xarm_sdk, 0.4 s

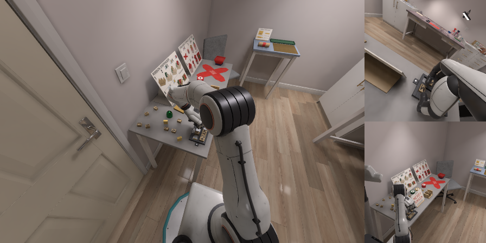R 558 255 50, 12 1 -99, 0 -100 -1, 14, tips 25 42 155, 24 92 157, 9 62 100, -14 57 88, -31 57 78. Base. Camera 14 183 721, 60 21 -77, 33 -95 0
arm.set_servo_cartesian([557.9, 255.1, 49.5, -179.7, -6.8, 0.2])
arm.set_gripper_position(90)
arm.move_thumb(24.5, 41.6, 154.7)
arm.move_index(24.2, 92.2, 157.0)
arm.move_middle(9.3, 62.3, 100.0)
arm.move_ring(-13.9, 57.5, 87.8)
arm.move_little(-30.7, 57.1, 78.2)
base.move(0.0, 0.0, 0.0)

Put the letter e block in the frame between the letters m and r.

arm.set_servo_cartesian([535.4, 338.7, 58.9, -179.7, -7.4, 22.4])
arm.move_thumb(24.3, 41.2, 154.7)
arm.move_index(24.0, 91.3, 156.9)
arm.move_middle(8.3, 62.3, 104.8)
arm.move_ring(-13.8, 57.1, 92.8)
arm.move_little(-29.5, 55.4, 84.1)
base.move(-0.1, 0.1, 0.0)
